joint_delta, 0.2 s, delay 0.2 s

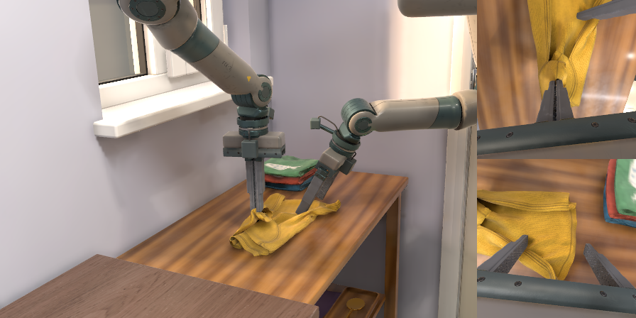R joints -16 19 -29 114 -10 -68 37, 394 -181 799, 47 -1 -88, 0 -100 2, 116. L joints 75 9 -130 100 -117 53 -152, 441 25 856, 0 0 -100, -98 -22 0, 2. Torso joints 943. Base. Camera -99 1024 1285, 48 -83 -27, -87 -49 -5

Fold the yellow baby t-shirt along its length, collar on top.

R501499499498496497499500 L531508518505526512508499 B500500500
